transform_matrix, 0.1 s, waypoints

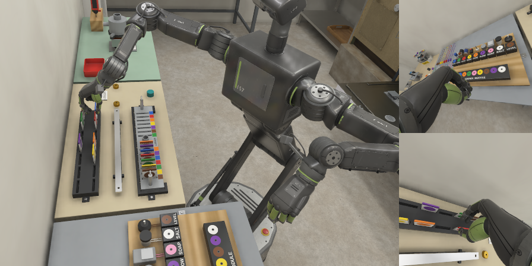R 520 -408 124, -2 3 -100, 65 -76 -4, 18, tips 15 30 125, 24 63 126, 6 63 125, -10 41 66, -21 39 60. L 382 363 206, 1 0 -100, -100 0 -1, 0, tips 15 -42 124, 24 -50 125, 6 -50 125, -10 -42 60, -22 -40 55. Base. Camera 920 558 947, -53 -51 -67, -75 66 9
right matrix: 0.758 0.652 -0.020 0.520 0.652 -0.758 0.035 -0.408 0.007 -0.040 -0.999 0.124; gripper: 0.018; thumb: 0.015 0.030 0.125; index: 0.024 0.063 0.126; middle: 0.006 0.063 0.125; ring: -0.010 0.041 0.066; little: -0.021 0.039 0.060
left matrix: -0.001 -1.000 0.008 0.382 -1.000 0.001 -0.003 0.363 0.003 -0.008 -1.000 0.206; gripper: 0.000; thumb: 0.015 -0.042 0.124; index: 0.024 -0.050 0.125; middle: 0.006 -0.050 0.125; ring: -0.010 -0.042 0.060; little: -0.022 -0.040 0.055
base: 0.000 0.000 0.000

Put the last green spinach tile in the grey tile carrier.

right matrix: 0.657 0.754 -0.010 0.534 0.754 -0.656 0.021 -0.438 0.009 -0.022 -1.000 0.118; middle: 0.006 0.064 0.125; ring: -0.010 0.041 0.065; little: -0.021 0.039 0.059
left matrix: -0.001 -1.000 0.008 0.382 -1.000 0.001 -0.002 0.363 0.002 -0.008 -1.000 0.206; thumb: 0.015 -0.044 0.123; index: 0.023 -0.049 0.125; middle: 0.006 -0.049 0.124; ring: -0.010 -0.041 0.059; little: -0.021 -0.040 0.054
